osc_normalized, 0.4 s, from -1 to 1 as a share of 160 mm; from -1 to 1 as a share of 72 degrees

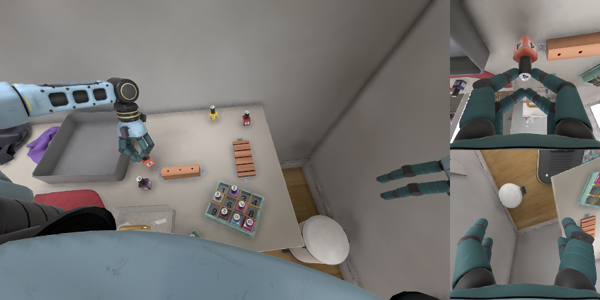R 317 -366 293, 0 0 -100, 0 100 0, 112, tips 19 -66 131, 19 66 131, -19 66 131, -19 -66 131. L 340 359 124, -49 -8 -87, 17 -99 0, 15, tips 19 15 130, 19 -15 130, -19 -5 127, -19 7 127. Base. Camera 119 -11 645, 51 14 -85, 23 -97 -2

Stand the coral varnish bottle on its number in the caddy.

[0.000, 0.000, 0.000, 0.000, 0.000, 0.000, -1.00, 0.000, 0.000, 0.000, 0.000, 0.000, 0.000, 0.000, 0.000, 0.000, 0.000, 0.000, 0.000, -0.062, -0.582, 0.119, -0.003, 0.003, -0.196, 1.00, 0.000, 0.013, 0.013, 0.000, -0.019, 0.013, 0.000, -0.022, 0.009, 0.000, 0.021, 0.008, 0.000, 0.000, 0.000]
